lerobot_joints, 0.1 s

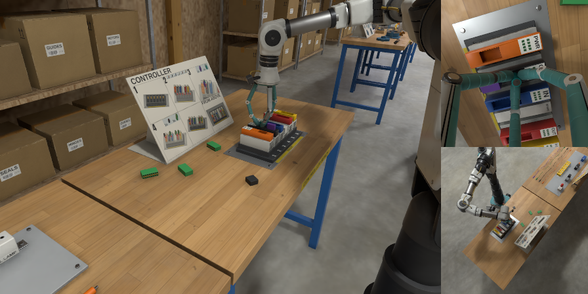R joints 61 92 -75 104 -92 74 -104, 374 -487 962, 2 1 -100, 42 -91 0, 9, tips 0 -8 196, 9 7 198, -11 8 198. Torso joints 455. Base. Camera 288 504 1398, 20 -86 -48, -97 -24 2
{"j1.pos": 60.8, "j2.pos": 92.4, "j3.pos": -75.2, "j4.pos": 103.6, "j5.pos": -92.3, "j6.pos": 74.3, "j7.pos": -103.5, "grip.pos": 5, "thumb_x.pos": 0.0, "thumb_y.pos": -7.8, "thumb_z.pos": 196.4, "index_x.pos": 9.1, "index_y.pos": 6.9, "index_z.pos": 197.9, "middle_x.pos": -11.0, "middle_y.pos": 7.8, "middle_z.pos": 198.0, "t1.pos": 454.8, "forward.pos": 0.0, "left.pos": 0.0, "turn_left.pos": 0.0}

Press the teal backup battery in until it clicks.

{"j1.pos": 60.5, "j2.pos": 90.1, "j3.pos": -75.3, "j4.pos": 101.3, "j5.pos": -92.6, "j6.pos": 76.5, "j7.pos": -103.6, "grip.pos": 0, "thumb_x.pos": 0.0, "thumb_y.pos": 0.5, "thumb_z.pos": 194.3, "index_x.pos": -1.2, "index_y.pos": -0.8, "index_z.pos": 193.9, "middle_x.pos": -4.2, "middle_y.pos": 2.8, "middle_z.pos": 196.2, "t1.pos": 454.3, "forward.pos": -0.1, "left.pos": -0.2, "turn_left.pos": 0.0}
